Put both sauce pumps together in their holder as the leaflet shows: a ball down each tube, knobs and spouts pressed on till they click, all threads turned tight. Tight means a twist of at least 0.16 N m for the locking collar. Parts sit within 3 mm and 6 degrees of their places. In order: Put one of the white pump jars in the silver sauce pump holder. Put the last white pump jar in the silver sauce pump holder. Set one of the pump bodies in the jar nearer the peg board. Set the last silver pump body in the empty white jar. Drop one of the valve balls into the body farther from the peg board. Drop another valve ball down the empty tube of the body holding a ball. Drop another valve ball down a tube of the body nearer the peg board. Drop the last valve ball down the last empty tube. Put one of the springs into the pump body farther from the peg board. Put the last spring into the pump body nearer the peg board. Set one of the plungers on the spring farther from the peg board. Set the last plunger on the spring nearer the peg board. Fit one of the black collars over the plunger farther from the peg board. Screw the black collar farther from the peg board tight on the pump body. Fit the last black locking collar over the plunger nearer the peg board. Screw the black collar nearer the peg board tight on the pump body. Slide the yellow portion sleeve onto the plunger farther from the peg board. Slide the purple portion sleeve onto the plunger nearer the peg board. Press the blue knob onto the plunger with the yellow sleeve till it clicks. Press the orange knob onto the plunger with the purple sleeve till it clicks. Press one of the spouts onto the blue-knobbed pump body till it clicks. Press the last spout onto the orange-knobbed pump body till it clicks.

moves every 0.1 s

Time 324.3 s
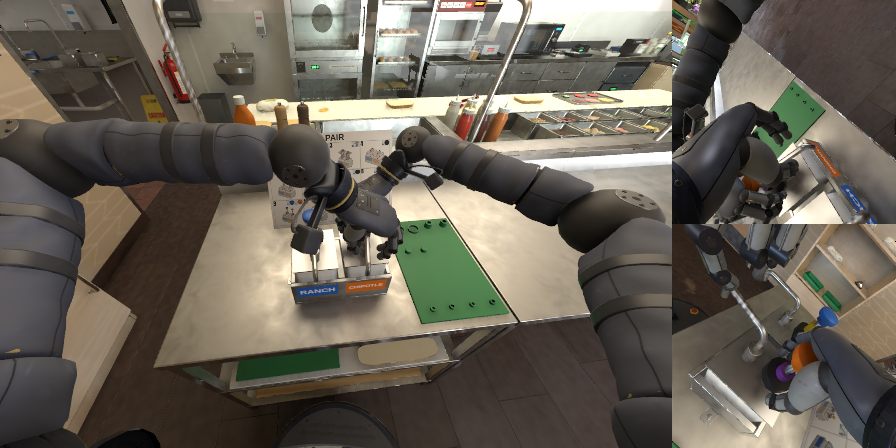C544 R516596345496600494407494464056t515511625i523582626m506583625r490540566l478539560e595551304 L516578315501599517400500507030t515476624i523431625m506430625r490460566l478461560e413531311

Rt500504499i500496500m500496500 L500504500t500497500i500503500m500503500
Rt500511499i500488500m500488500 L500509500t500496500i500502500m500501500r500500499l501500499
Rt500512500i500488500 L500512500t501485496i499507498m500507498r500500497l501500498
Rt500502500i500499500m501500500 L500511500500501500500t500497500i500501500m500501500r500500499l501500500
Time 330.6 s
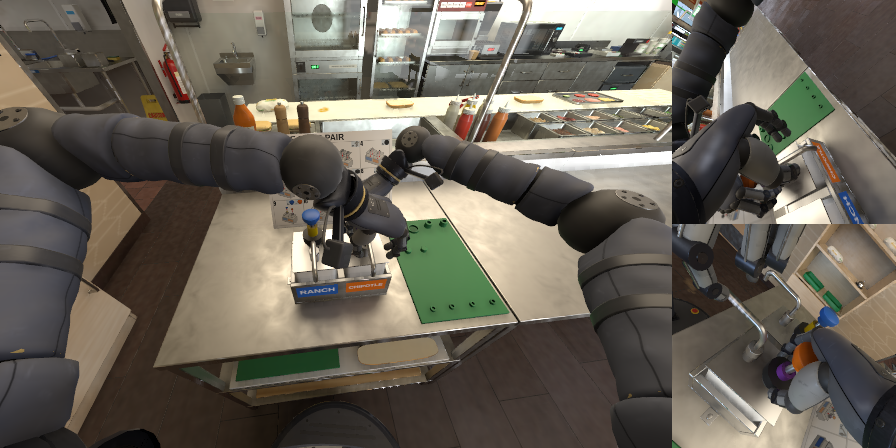C544 R516596345496600494407494463041t515519624i524575625m506575625r490543556l478541551e595551304 L519577314498598518401500489041t515481625i523426626m506426625r490459564l478460556e416527311

L478480499t500499500e478491488
L463486498r500501501l501500502e464499482
L453490498r500501501e455505476
L449492498e452509471
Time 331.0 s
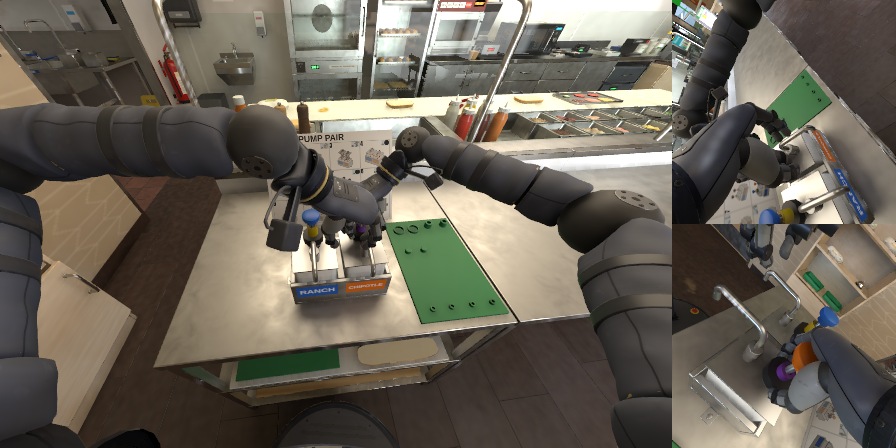C544 R516596345496600494407494463041t515519624i524575625m506575625r490543556l478541551e595551304 L505571314498598518401500489040t515481625i523426626m506425625r490459565l479461559e402526303

L447493498r500500501
L447494499499500501500
L447495501498500501500
L447497504497501501500
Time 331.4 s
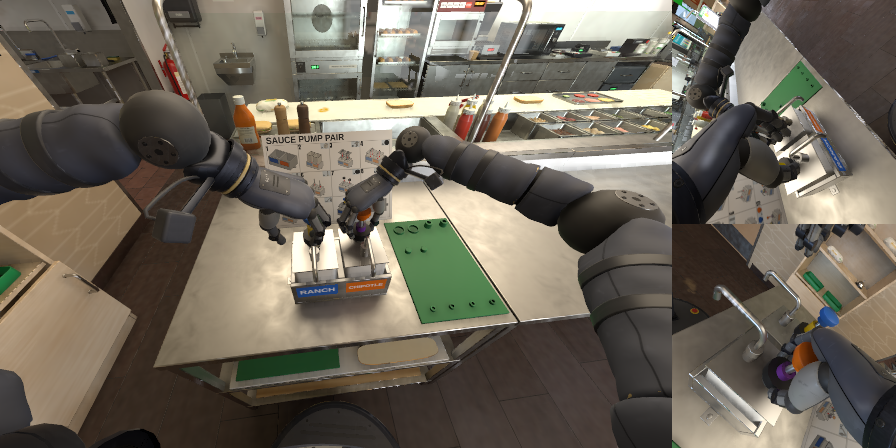C544 R516596345496600494407494463041t515519624i524575625m506575625r490543556l478541551e595551304 L482568314498599517401500489040t515481625i523426626m506425625r490459566l479460559e382533288

L447500508497501500500
L448502512496501500500e476514464
L448503516495502501500
R500500500 L450505518495502501500
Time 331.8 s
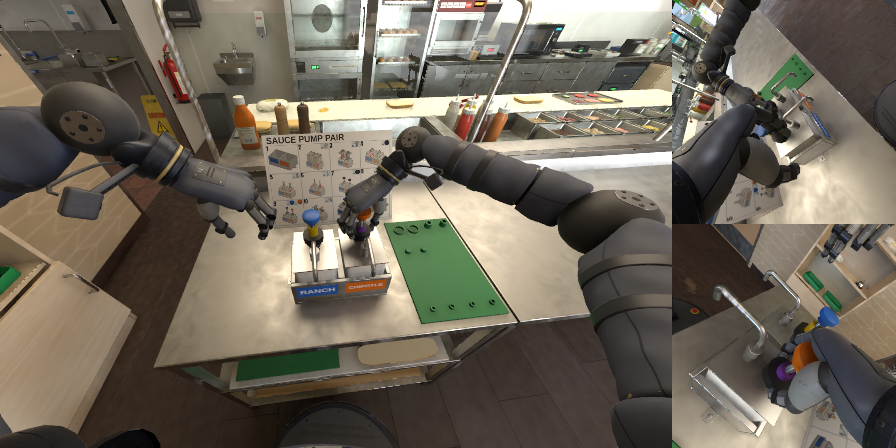C544 R517596345496600494407494463041t515519624i524575625m506575625r490543556l478541551e595551304 L458568318499599512400500492040t515481625i523426626m506425625r490459566l479460559e371540272

L451506520495502500500
L451506521494502500500
L453506520494502500500
L457506518495502500500
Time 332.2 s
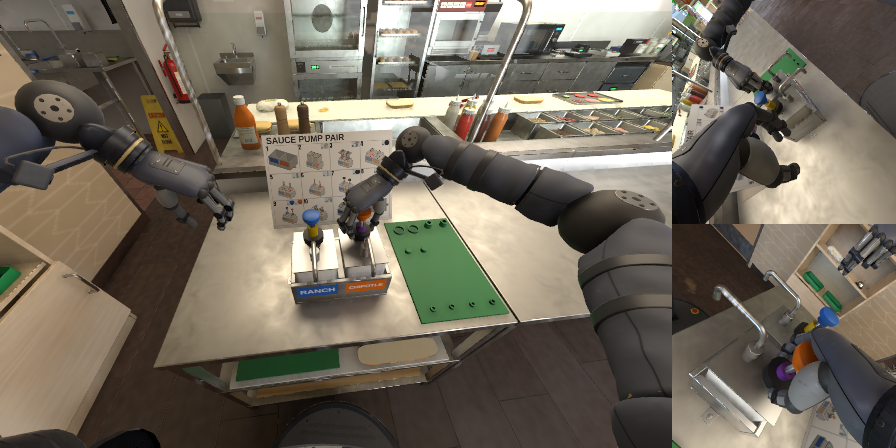C544 R517596345496600494407494463041t515519624i524575625m506575625r490543556l478541551e595551304 L437571327501600504400501495040t515481625i523426626m506425625r490459566l479460559e368544266

L466505514497502501500
L478503509498501501500
L490501504
hold
